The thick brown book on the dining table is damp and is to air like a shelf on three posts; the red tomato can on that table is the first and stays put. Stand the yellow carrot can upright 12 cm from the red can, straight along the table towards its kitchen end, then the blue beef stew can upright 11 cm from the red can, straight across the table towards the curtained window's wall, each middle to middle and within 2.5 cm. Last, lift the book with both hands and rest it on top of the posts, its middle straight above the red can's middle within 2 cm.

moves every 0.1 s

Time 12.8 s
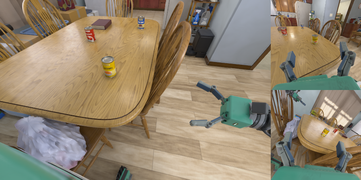C546 R547571307408507539536472589116e639505246 L392563316563507577576472441116e377480295 E522546

R500499499 L501498499
R500496499 L501496499
R501489499e499491501 L500489498e500491500
R501480498e500482501 L500480498e500482500
R500474498e499477500 L501474498e501477500
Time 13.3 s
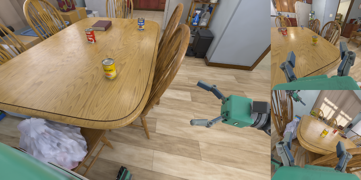C546 R547570307408507539536472589116e639506246 L391562316563507577576472441116e377480295 E522546

R500474498e499477500 L501474499e503477500
R501477499e499479500 L500476499e502478500
R501479499e499480501 L500478499e500480500
R501483499e499483503 L501482498e497484501
R500490499e499490505 L501490498e494491501
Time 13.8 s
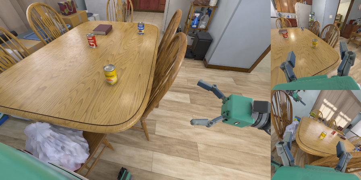C546 R547570307408507539536472589116e639505246 L392562315563507577576472441116e378480295 E522546

hold
hold
hold
hold
hold
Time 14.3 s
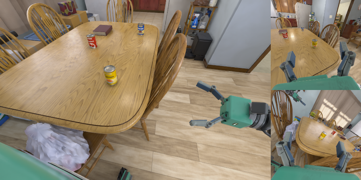C546 R546571307408507539536472589116e639505247 L392563315563507577576472441116e377480295 E522546

B502498500
B506494501
B511488503
R504499499 B515483504
B520478505
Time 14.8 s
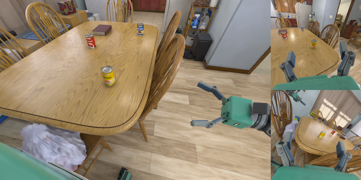C546 R548571307408507539536472589116e639505245 L393563315563507577575472441116e377479295 E522546

B525474505
B530469506
B533465508
L501498500 B537462509
B540459509
